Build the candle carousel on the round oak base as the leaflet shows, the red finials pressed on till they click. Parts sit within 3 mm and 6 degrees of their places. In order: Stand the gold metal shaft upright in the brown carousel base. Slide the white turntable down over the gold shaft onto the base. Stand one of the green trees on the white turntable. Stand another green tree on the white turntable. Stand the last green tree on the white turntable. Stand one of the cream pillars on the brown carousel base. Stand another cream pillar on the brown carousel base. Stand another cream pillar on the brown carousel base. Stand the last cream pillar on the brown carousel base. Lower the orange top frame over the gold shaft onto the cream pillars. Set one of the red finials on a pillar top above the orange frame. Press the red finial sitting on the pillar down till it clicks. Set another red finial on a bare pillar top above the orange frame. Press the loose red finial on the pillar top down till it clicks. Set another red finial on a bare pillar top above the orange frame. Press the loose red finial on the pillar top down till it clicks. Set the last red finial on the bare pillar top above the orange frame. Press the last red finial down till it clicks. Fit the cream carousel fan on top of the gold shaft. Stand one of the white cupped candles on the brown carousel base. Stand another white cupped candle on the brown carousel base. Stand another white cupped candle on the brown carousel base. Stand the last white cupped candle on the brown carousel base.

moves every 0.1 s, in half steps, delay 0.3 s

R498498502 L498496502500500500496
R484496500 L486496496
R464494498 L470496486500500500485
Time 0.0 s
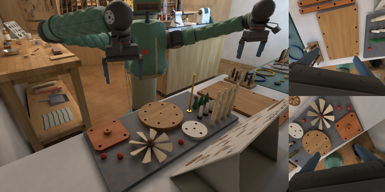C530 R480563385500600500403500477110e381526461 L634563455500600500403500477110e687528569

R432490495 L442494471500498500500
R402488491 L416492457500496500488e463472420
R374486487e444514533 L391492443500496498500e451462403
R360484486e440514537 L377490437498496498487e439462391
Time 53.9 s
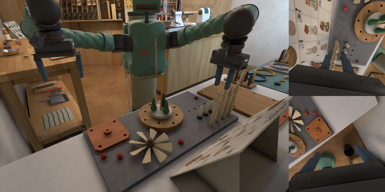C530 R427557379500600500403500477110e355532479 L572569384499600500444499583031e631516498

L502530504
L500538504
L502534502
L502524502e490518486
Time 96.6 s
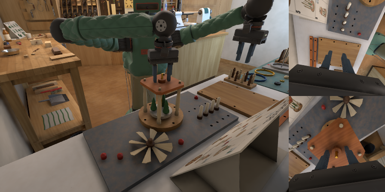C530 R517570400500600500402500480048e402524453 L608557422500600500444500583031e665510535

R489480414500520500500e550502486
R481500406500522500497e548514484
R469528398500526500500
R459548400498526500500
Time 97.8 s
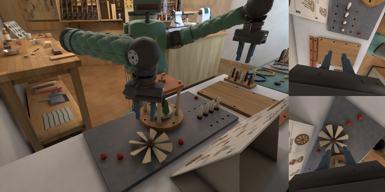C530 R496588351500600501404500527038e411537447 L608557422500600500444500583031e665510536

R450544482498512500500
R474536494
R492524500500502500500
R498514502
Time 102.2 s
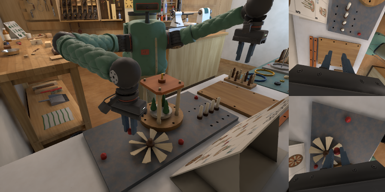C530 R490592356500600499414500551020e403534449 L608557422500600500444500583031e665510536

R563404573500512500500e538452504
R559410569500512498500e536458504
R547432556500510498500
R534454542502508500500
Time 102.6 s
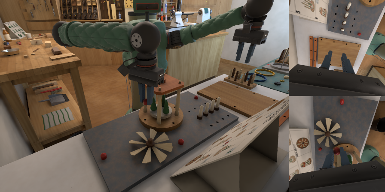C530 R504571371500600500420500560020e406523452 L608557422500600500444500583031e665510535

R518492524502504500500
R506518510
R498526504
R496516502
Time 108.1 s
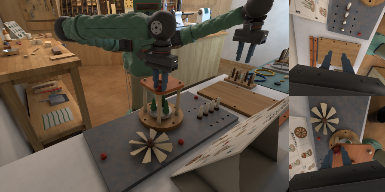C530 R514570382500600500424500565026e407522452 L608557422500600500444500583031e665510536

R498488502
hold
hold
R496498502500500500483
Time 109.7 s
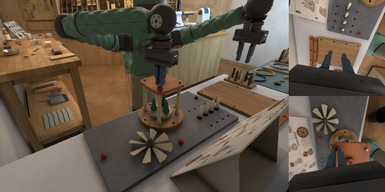C530 R514566382500600500424500565008e408520452 L608557422500600500444500583031e665510535

hold
R498516500
R498506500
R496496502500500500519
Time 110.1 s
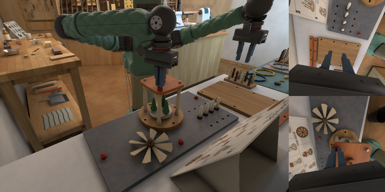C530 R514567382500600500424500565008e408521452 L608557422500600500444500583031e665510535

R496494502
hold
L498494504500500500500
L498494504
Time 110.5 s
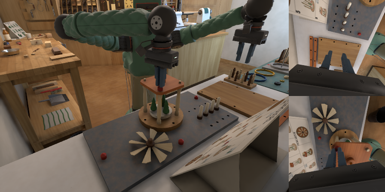C530 R514567382500600500424500565008e408521452 L608558422500600500444500583031e665510535

hold
R498500502
R498512502
R498524502
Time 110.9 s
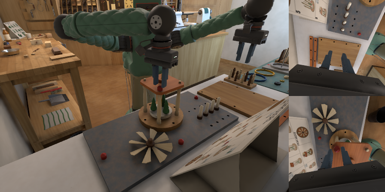C530 R514566382500600500424500565027e407521452 L608557422500600500444500583031e665510535

R498520502
hold
hold
R498496502500500500473
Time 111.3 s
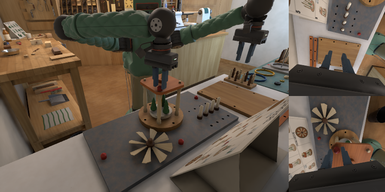C530 R514570382500600500424500565027e407523452 L608557422500600500444500583031e665510535

hold
hold
hold
hold
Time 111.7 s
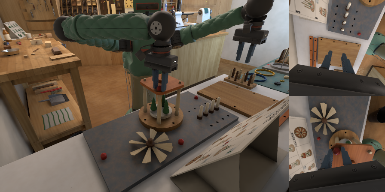C530 R514570382500600500424500565020e407522452 L608557422500600500444500583031e665510535

R498494502
R498490502
hold
R498492502
hold
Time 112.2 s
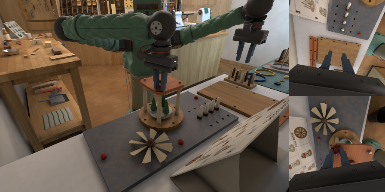C530 R514570382500600500424500565020e407522452 L608557422500600500444500583031e665510535

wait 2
R498500502
R498504502500500500515
R498504502
hold
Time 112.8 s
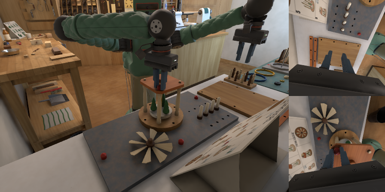C530 R514569382500600500424500565020e407522452 L608557422500600500444500583031e665510535

hold
hold
hold
R484494492500502500500
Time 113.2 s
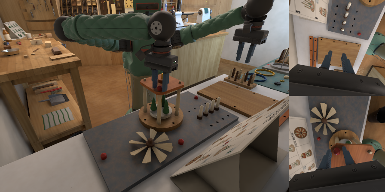C530 R514570382500600500424500565035e407523452 L608557422500600500444500583031e665510535

R466494478500506500500
R444512461500508500500e492516498
R427536447500510500500e486528496
R413552435500512500500e484540492
R405562427500514500500e482548492
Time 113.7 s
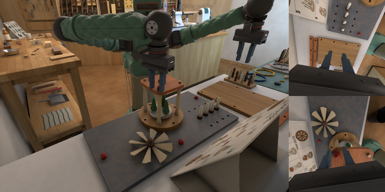C530 R508571377500600500426500567035e405523452 L608557422500600500444500583031e665510535

R401564425498514500500e486548490
R403562429498514500500e492550488
R405562429498514500500e500550486
R405564427500514500500e506548488
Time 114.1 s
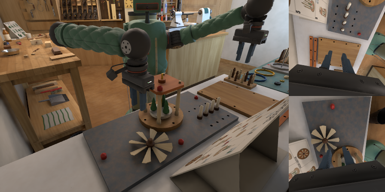C530 R489584362500600500433500574035e398531452 L608557422500600500444500583031e665510535

R413560435500514500500
R427552445498512500500
R452544464
R474536482498504500500
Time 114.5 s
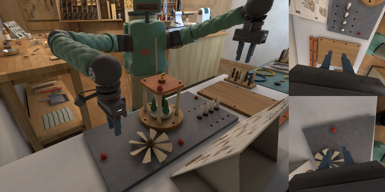C530 R469597347500600501441500581035e395539451 L608557422500600500444500583031e665510536

R492524496
R498514500
hold
L500498502
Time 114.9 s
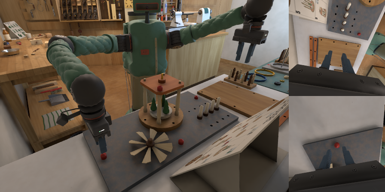C530 R462606342501600500444500583035e395543450 L608557422500600500444500583031e665510536

hold
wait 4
R504496504
hold
hold
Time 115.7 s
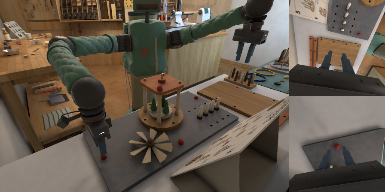C530 R462607342500600500444500583035e395544450 L608557422500600500444500583031e665510535

hold
R502514504500500502500
R502530504
R502538504
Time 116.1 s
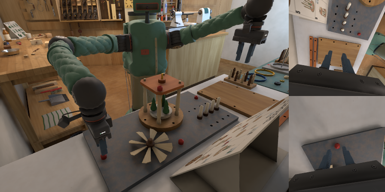C530 R463607342500600500444500583035e395544450 L608557422500600500444500583031e665510535

R500532502
R500522502
R500514504
hold
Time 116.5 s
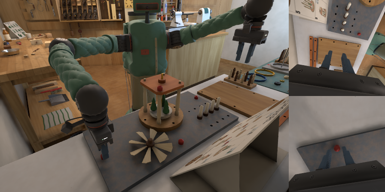C530 R463614342500600500444500583035e395547450 L608557422500600500444500583031e665510535

hold
R500496502500500500465
hold
hold
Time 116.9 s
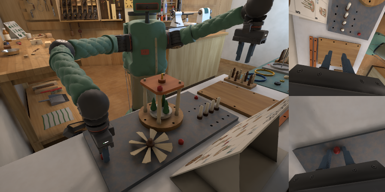C530 R463616342500600500444500583035e395548450 L608557422500600500444500583031e665510535

hold
hold
hold
R502478504
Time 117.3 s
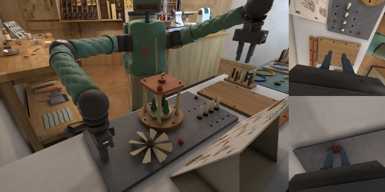C530 R463616342500600500444500583019e395548449 L608557422500600500444500583031e665510535

R506458510
R518440532500504500500e510476500
R533432558500508500500
R547420580500510500500
R555412593500510500500
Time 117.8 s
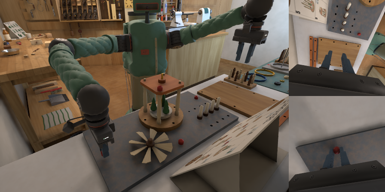C530 R465610345500600500445500583019e394544451 L607557422500600500444500583031e665510535

R557412597502510500500
R557412599502512498500e498458512
R557414599502512500500
R557412597502512500500
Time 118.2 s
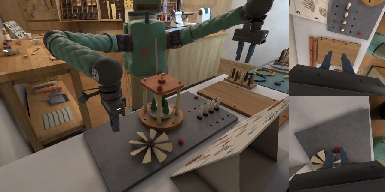C530 R475593362499600499451501587019e388535455 L608557422500600500444500583031e665510535

R559412597502512500500
R559414597500512500500
R555418595500510500500e520458506
R551426587502510498500e522460504
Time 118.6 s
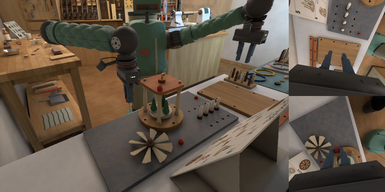C530 R487575382500600499459500591019e386525459 L608557422500600500444500583031e665511535

R543442572502508498500
R531466554502506500500
R518496532
R508520516
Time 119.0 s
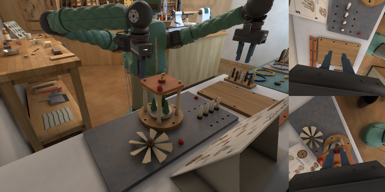C530 R498561400500600499465501594019e387516462 L608557422500600500444500583031e665510535

R500524506
R498516502
hold
hold
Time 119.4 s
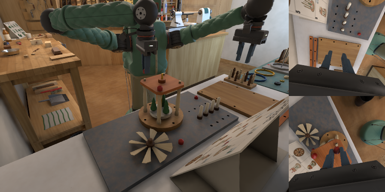C530 R501563404499600500467500594019e388516462 L608557422500600500444500583031e665510535

hold
R498498502
hold
hold
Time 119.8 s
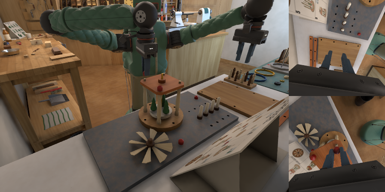C530 R500564404500600500467500594019e388517462 L608557422500600500444500583031e665510535

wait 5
R496508502
R494520502
R494520502
R498510502
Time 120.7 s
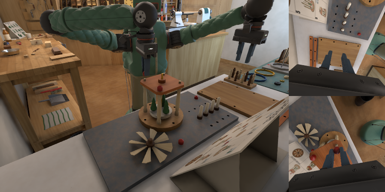C530 R500564404500600500467500594019e387517462 L608557422500600500444500583031e665510535

R500506502
R500504502
R500504502
R500504502
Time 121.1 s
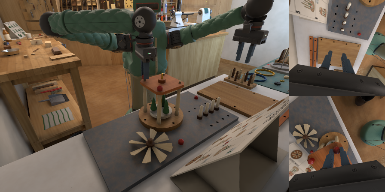C530 R500568404500600500467500594019e387519461 L608557422500600500444500583031e665510535

hold
hold
hold
R498500502
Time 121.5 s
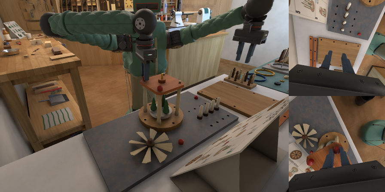C530 R500569404500600500467500594019e387519461 L608557422500600500444500583031e665510535

R498502502500500500510
R498502502500500500507e512502494
hold
hold
R500494502
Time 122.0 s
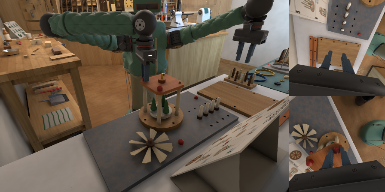C530 R500570404500600500467500594026e387519461 L608557422500600500444500583031e665510535

R498480502
R496466502
R496472502
R498486502
